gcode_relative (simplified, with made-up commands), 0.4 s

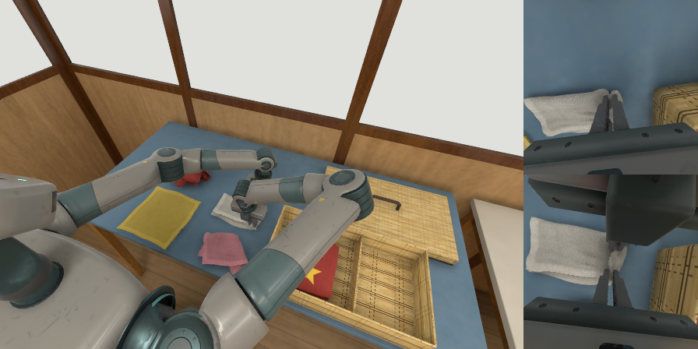R 550 -134 802, 19 0 -98, 0 -100 0, 10. L 622 -136 802, -19 0 -98, 0 -100 1, 9. Base. Camera 63 -366 1658, 64 26 -72, 38 -93 1

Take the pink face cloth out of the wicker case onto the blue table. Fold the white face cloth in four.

T1 G91 G1 X-0.4 Y10.4 Z28.5 A-3.5 B-0.3 C0.0 S5.0
T2 G91 G1 X0.0 Y11.8 Z29.5 A-3.3 B0.1 C0.2 S4.3
